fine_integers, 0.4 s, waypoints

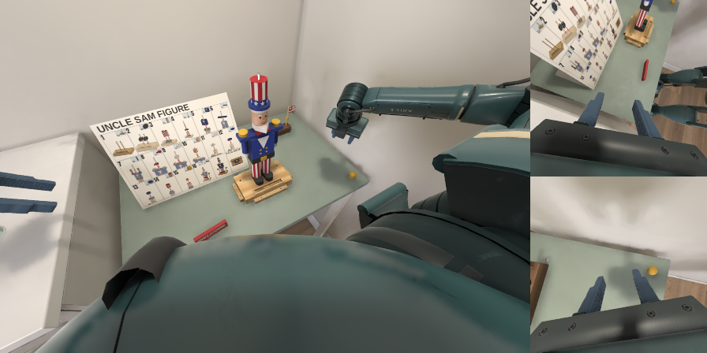R 409 -528 160, 19 -42 -89, -91 -42 0, 48. L 461 250 283, 10 -56 -82, -99 -17 -1, 51. Base. Head -29 52. Camera 96 -36 575, 54 -30 -78, -48 -88 0
40876,-52763,15969,23754,-15208,5815,4785,46121,25002,28317,20475,-17364,6414,5092,0,0,0,-5001,9013

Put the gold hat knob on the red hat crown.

37147,-54478,11449,19274,-19847,4482,4785,46058,24998,28326,20428,-17420,6383,5092,11,16,-6,-5000,9011
